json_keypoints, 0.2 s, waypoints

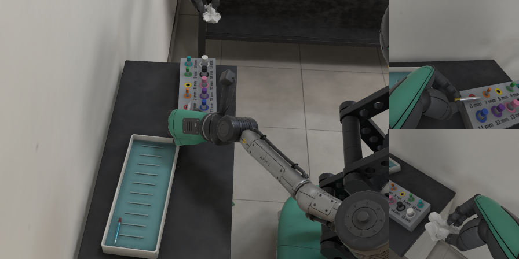R 508 -249 120, -10 36 -93, 96 28 1, 9, tips 13 28 126, 25 54 126, 7 51 127, -10 43 57, -22 42 51. L 515 72 52, 9 -70 -71, -99 -13 0, 0, tips 14 -35 124, 16 -54 126, 6 -45 65, -10 -41 58, -21 -41 52. Base. Camera 385 897 960, 9 -65 -75, -99 -13 0
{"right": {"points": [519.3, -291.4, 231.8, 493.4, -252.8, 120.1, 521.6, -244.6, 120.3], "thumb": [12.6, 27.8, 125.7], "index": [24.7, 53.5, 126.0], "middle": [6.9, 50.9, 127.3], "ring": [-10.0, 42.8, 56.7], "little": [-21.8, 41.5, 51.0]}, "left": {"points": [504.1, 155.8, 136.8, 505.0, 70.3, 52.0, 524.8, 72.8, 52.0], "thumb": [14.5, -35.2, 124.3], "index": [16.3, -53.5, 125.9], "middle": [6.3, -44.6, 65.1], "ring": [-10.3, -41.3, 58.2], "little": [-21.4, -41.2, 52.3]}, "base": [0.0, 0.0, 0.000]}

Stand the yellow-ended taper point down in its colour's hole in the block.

{"right": {"points": [519.2, -291.3, 231.6, 497.8, -251.5, 120.0, 517.0, -245.9, 120.1], "thumb": [15.7, 43.9, 121.7], "index": [22.8, 46.8, 123.5], "middle": [5.5, 42.8, 122.9], "ring": [-10.1, 42.8, 56.8], "little": [-21.1, 41.4, 51.4]}, "left": {"points": [504.2, 155.8, 146.4, 505.2, 70.3, 61.6, 525.0, 72.8, 61.7], "thumb": [15.8, -42.1, 122.6], "index": [17.2, -46.3, 123.6], "ring": [-10.5, -41.6, 57.9], "little": [-20.8, -41.2, 52.2]}, "base": [0.1, 0.0, 0.000]}
